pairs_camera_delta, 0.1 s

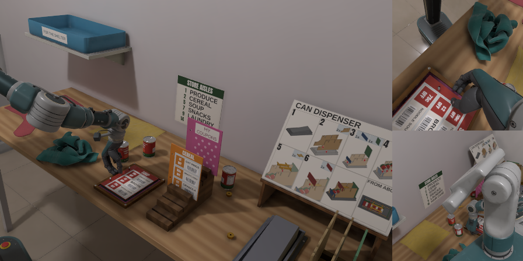R -319 163 1379, 34 92 18, -77 17 62, 16, tips 15 31 124, 24 62 125, 6 62 125, -10 40 66, -21 39 60. Base. Camera 861, 10 -88 -47

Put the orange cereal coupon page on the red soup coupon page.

position x=+5 y=-16 z=-10 rotation rx=-4.2 ry=+0.5 rz=-4.2 grip=+6 thumb thumb_x=+0 thumb_y=-2 thumb_z=+0 index index_x=+0 index_y=+3 index_z=+0 middle middle_x=+0 middle_y=+4 middle_z=+0 ring ring_x=+0 ring_y=+1 ring_z=-1 little little_x=+0 little_y=+0 little_z=+0 | base forward=+0 left=+0 turn_left=+0.0
